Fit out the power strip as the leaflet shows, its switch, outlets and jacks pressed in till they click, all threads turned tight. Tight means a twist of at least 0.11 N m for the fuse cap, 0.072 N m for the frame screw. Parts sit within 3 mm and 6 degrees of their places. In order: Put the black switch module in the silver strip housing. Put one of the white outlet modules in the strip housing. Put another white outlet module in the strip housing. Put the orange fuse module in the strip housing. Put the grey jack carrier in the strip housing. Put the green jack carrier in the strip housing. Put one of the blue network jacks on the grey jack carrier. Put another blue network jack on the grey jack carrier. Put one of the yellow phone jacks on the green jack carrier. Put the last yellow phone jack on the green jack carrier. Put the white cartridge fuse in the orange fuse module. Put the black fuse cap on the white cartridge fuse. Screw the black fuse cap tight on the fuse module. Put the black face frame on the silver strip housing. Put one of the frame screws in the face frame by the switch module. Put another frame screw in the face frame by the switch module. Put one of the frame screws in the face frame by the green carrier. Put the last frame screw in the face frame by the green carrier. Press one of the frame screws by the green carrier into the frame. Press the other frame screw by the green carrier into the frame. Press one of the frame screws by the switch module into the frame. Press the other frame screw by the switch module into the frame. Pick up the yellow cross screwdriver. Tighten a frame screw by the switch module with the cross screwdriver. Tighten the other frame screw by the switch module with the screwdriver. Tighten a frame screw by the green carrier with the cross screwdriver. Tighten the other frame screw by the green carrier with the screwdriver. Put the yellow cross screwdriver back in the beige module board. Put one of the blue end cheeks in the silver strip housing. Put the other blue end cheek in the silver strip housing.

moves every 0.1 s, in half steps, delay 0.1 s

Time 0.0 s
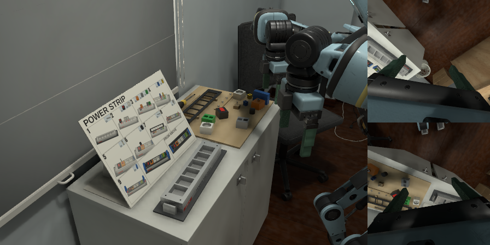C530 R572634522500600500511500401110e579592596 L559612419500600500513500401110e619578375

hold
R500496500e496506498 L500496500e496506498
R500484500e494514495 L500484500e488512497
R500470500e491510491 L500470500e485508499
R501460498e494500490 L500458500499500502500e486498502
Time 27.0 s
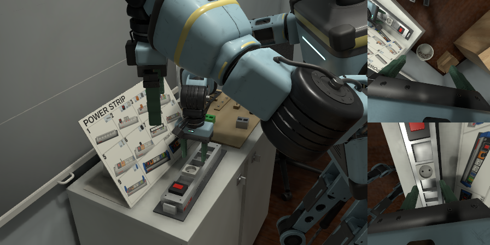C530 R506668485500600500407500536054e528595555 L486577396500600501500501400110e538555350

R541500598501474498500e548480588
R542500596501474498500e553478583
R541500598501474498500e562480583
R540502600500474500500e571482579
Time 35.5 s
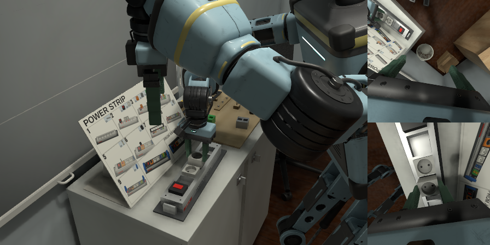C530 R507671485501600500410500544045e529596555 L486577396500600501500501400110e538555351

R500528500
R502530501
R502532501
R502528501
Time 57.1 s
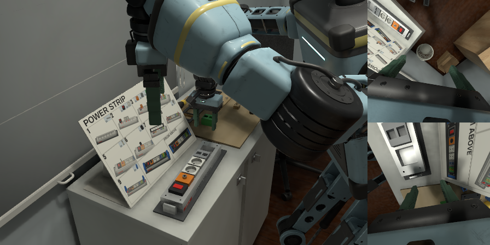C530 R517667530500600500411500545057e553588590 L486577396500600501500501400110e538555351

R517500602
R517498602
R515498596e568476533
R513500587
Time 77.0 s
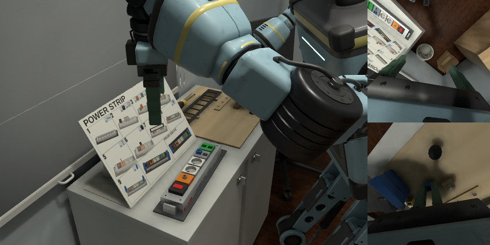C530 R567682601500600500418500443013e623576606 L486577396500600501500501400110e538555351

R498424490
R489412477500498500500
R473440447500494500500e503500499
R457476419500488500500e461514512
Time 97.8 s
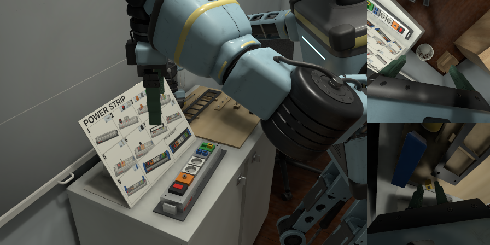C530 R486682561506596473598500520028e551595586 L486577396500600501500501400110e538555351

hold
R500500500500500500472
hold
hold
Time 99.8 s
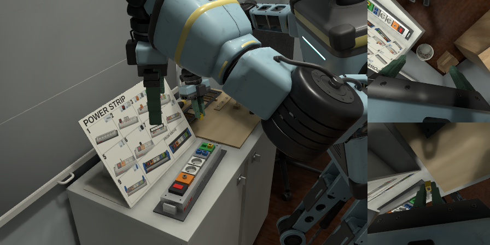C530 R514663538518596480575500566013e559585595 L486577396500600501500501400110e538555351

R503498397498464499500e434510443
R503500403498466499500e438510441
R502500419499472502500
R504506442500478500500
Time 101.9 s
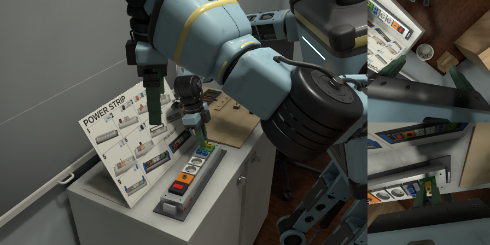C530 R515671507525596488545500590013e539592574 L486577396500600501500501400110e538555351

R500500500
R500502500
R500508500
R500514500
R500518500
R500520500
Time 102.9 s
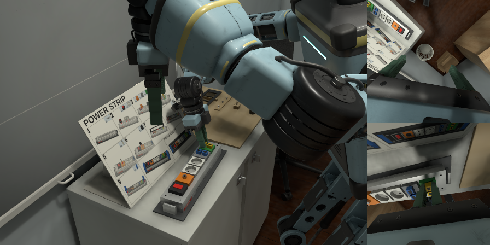C530 R515673507525596488545500590013e539593574 L486577396500600501500501400110e538555351

R500512500
R500502500500500500510
hold
R500502500
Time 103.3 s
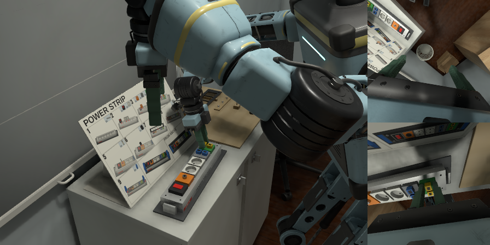C530 R515672507525596488544499590023e539593574 L485577396500600501500501400110e538555350

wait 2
R498500499
R498498499
hold
R500500500499500502477
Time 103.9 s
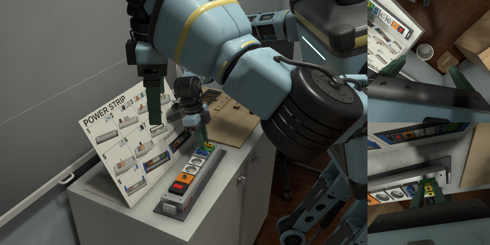C530 R514672507525596488545500590023e539593574 L486577396500600501500501400110e538555351

hold
hold
hold
hold
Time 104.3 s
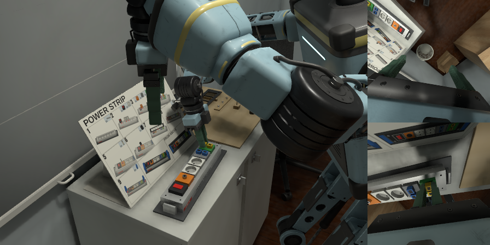C530 R514672507524596488545500590013e539593574 L486577396500600501500501400110e538555351

R500506500
R500514500
R500520500
R502526501
R502526501
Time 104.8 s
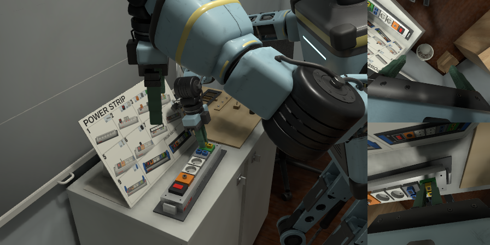C530 R514673507524596488545500589013e539593574 L486577396500600501500501400110e538555351

hold
hold
hold
R502514501
R502504501498498499510
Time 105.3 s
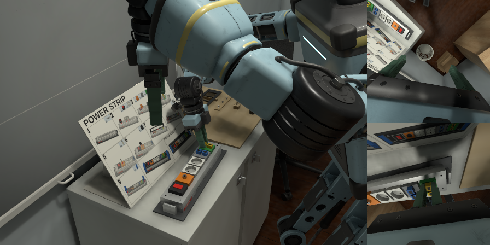C530 R514673507524596488545500589013e539593574 L486577396500600501500501400110e538555351

R502502501
R500502500500500500500
R502502501
R502498501
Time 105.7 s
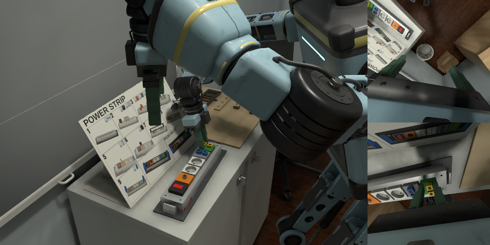C530 R514672506524596488544500590023e539593574 L485577396500600501500501400110e538555350

R504478506
R506458519
R521464548502500505500e531468546
R537484580505500509500e555470565
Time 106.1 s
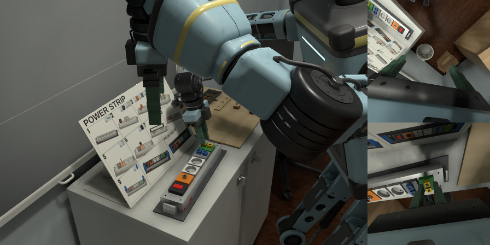C530 R515668508524596488544500590023e540591577 L485577396500600501500501400110e538555351

R545496595506500510500
R546500598506500510500
R546504598505500509500
R544504597505500509500
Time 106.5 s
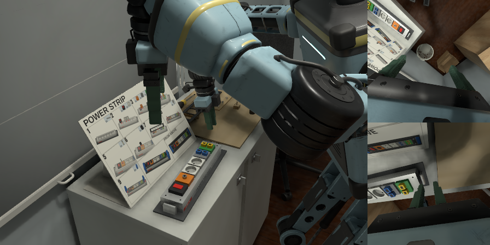C530 R524666528517598492544500590023e555586592 L486577396500600501500501400110e538555351

R546504598506500510500
R545502595506500510500
R544502597506500510500
R544502597506498510500
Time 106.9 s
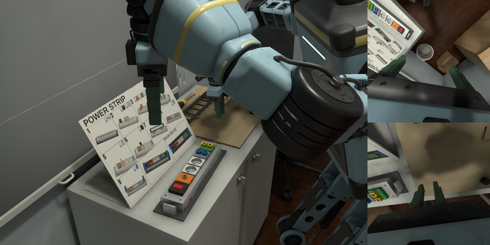C530 R534666549509599495545500590023e577583604 L486577396500600501500501400110e538555351

R546502598506500510500
R545502595505500509500
R545504595504500506500
R546502598e592486498
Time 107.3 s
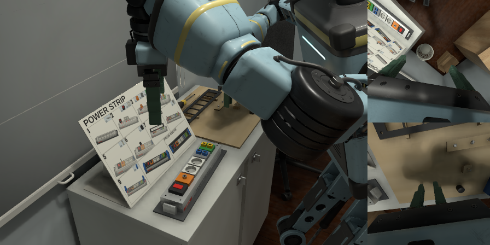C530 R544666570501600499544500590023e600578608 L486577396500600501500501400110e538555351

R546502593
R540504582
R530508561
R519514538
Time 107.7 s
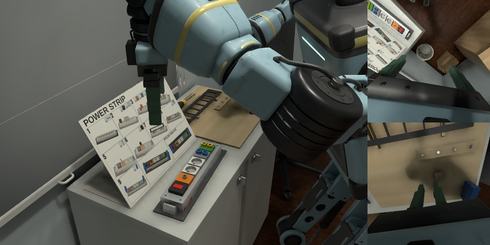C530 R553667590500600500544500590023e618574607 L486577396500600501500501400110e538555351

R509516518
R504514506
hold
R500504500
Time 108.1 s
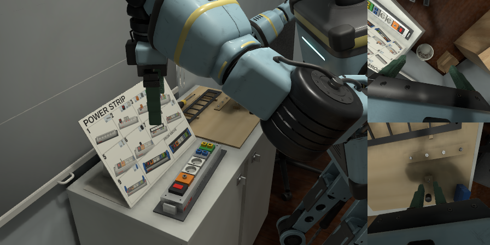C530 R556670596500600500544500590023e619574607 L486577396500600501500501400110e538555351

hold
hold
hold
R501520498
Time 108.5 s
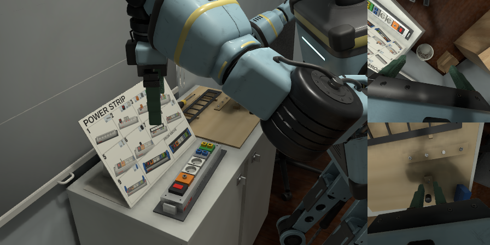C530 R556671596500600500544500590023e619574607 L486577396500600501500501400110e538555351

R501538498
R500540500
R501534498
R501520498
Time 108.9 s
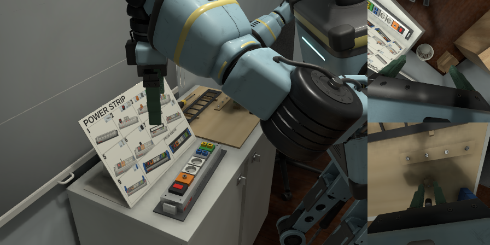C530 R556678595500600500544500590023e615575608 L485577396500600501500501400110e538555351

R500506500
hold
R500500500500498500476
hold
hold
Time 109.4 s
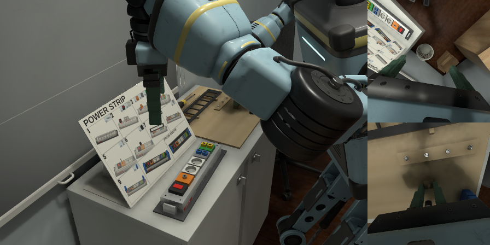C530 R556679595500600500544500590021e613575608 L486577396500600501500501400110e538555351

hold
R500496500
R500472500
R500446500e538494494
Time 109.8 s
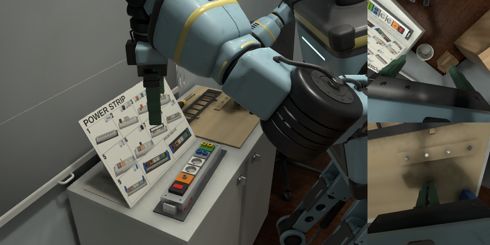C530 R556679595500600500544500590005e614575608 L486577396500600501500501400110e538555351

R496422494
R492414480500498500500
R479440452501484498500
R462474422501472498500
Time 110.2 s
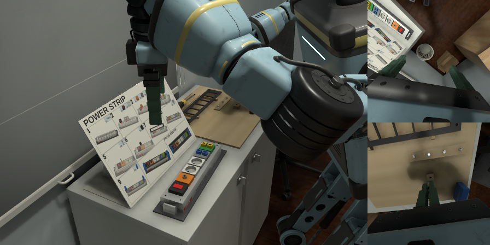C530 R555664593499600500543500590005e622573606 L486577396500600501500501400110e538555351

R453494404500466500500
R453500399498464499500
R454500398498466499500
R456500399500466500500
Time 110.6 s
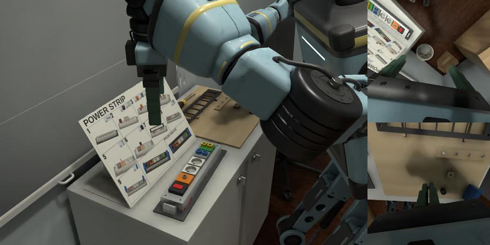C530 R546660574500600500520500598005e608576608 L485577396500600501500501400110e538555351

R456500399500466500500
R453500399497466501500e390520480
R453500399497466501500e387514472
R453498399499466502500
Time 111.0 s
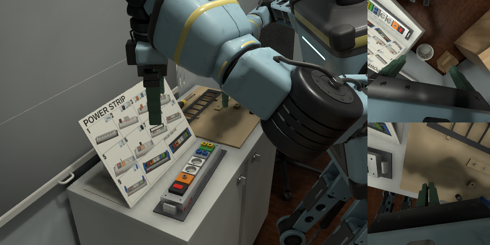C530 R537660552500600500494500600005e584581606 L486577396500600500500500400110e538555351

R456500399500466500500
R454500398500466500500
R454500398500466500500
R454500398500466500500e403508426
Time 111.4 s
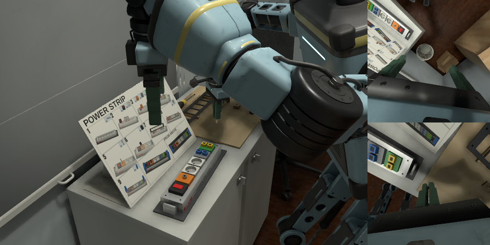C530 R526660530500600500468500595005e560585595 L486577396500600500500500400110e538555351

R455498400499466502500e411502421
R455498400499464502500
R456500399498464499500
R455500400498466499500
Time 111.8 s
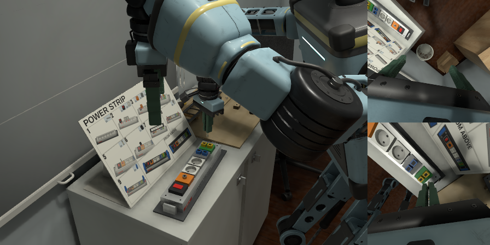C530 R516660507500600500444500583005e540586577 L486577396500600500500500400110e538555351

R455500400499466502500
R455500400499466502500
R455498400500466500500e460498400
R454498402499468502500
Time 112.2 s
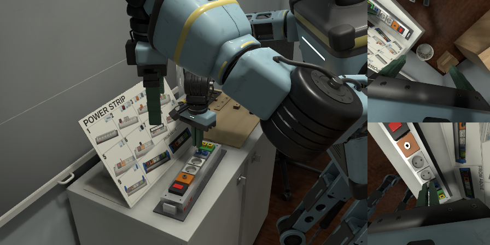C530 R506660485500600500424500565005e528589556 L486577396500600500500500400110e538555351

R461500416499472502500
R472504435500476500500
R482508460499486502500
R492514480499494502500
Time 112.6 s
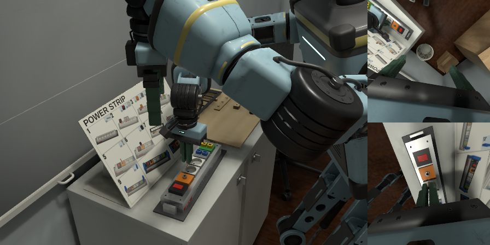C530 R498660467501600500412500547005e522589537 L485577396500600501500501400110e538555351

R496516494
R499510497
R500506500
hold
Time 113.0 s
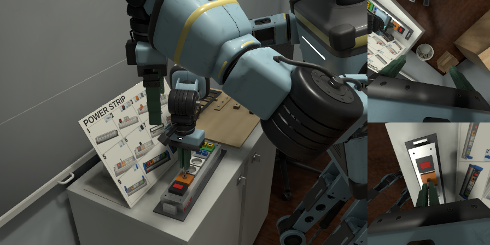C530 R497663464500600500410500544005e522590534 L486577396500600501500501400110e538555351

hold
hold
hold
R499504502
R499508502
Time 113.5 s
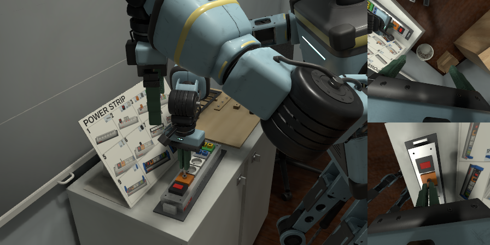C530 R497663464500600500410500545005e522591534 L486577396500600501500501400110e538555351

R499514502
R500516500
R500510500
hold
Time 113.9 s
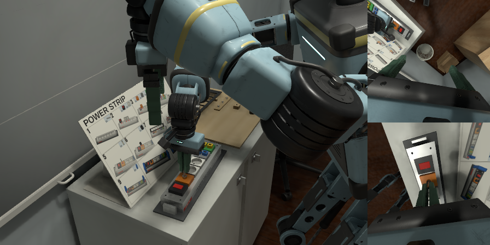C530 R497666464500600500410500545005e522592533 L486577396500600501500501400110e538555351

hold
R500510500
R500520500
R500524500
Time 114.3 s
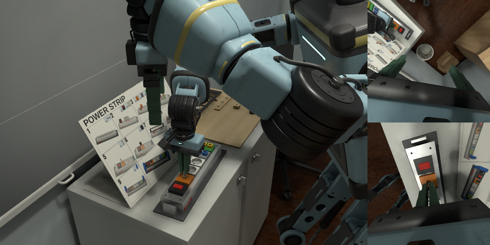C530 R496668464500600500410500545005e523593533 L486577396500600501500501400110e538555351

R500522500
hold
hold
R500502500
hold
